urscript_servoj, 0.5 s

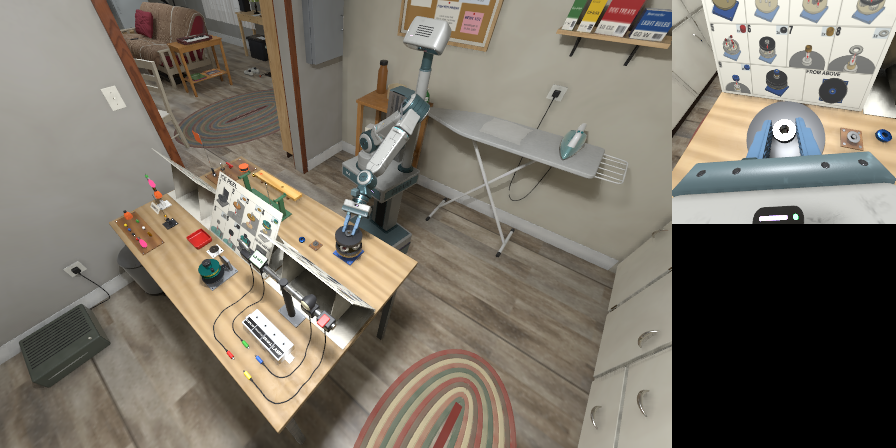R joints 92 -42 122 116 137 19 76, 547 386 966, 71 36 -60, 45 -90 0, 31. Torso joints 483. Base. Camera 1063 966 1811, -42 -55 -72, -79 62 -1
servoj([1.6112, -0.7252, 2.1212, 2.0181, 2.3882, 0.3309, 1.3182])
rq_move(183)
set_torso([0.483])
set_base([0.000, 0.000, 0.0000])

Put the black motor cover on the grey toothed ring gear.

servoj([1.6192, -0.8881, 2.1137, 2.0204, 2.5049, 0.4454, 1.3166])
rq_move(254)
set_torso([0.482])
set_base([0.000, 0.000, 0.0002])
